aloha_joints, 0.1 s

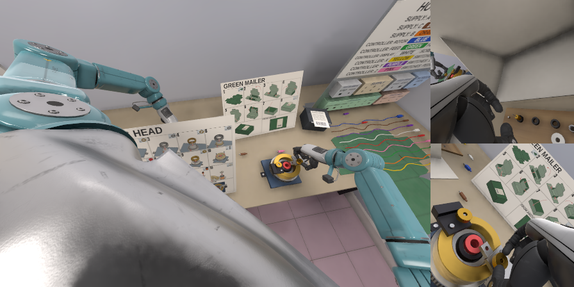R joints 45 20 -51 70 61 -56 -32, 519 -78 101, 0 -1 -100, 47 88 -1, 10, tips 17 30 106, 18 66 107, 7 44 74. L joints 53 82 -91 81 135 -60 -120, 282 460 106, 0 0 -100, 4 100 0, 11, tips 17 -28 107, 18 -66 107, 6 -44 74. Torso joints 432. Base. Head 39 58. Camera 86 43 674, 41 33 -85, 63 -78 0
[0.920, 1.424, -1.595, 1.419, 2.354, -1.041, -2.091, 0.12, 0.017, -0.028, 0.107, 0.018, -0.066, 0.107, 0.006, -0.044, 0.074, 0.778, 0.341, -0.897, 1.226, 1.060, -0.980, -0.560, 0.10, 0.017, 0.030, 0.106, 0.018, 0.066, 0.107, 0.007, 0.044, 0.074, 0.432, 0.000, 0.000, 0.000, 0.681, 1.017]

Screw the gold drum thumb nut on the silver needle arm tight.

[0.918, 1.421, -1.596, 1.416, 2.355, -1.040, -2.093, 0.12, 0.017, -0.028, 0.107, 0.018, -0.066, 0.108, 0.006, -0.044, 0.074, 0.624, 0.312, -0.795, 1.425, 0.554, -1.008, 0.079, 0.07, 0.017, 0.032, 0.105, 0.018, 0.063, 0.106, 0.007, 0.044, 0.071, 0.433, 0.000, 0.000, 0.000, 0.680, 1.017]
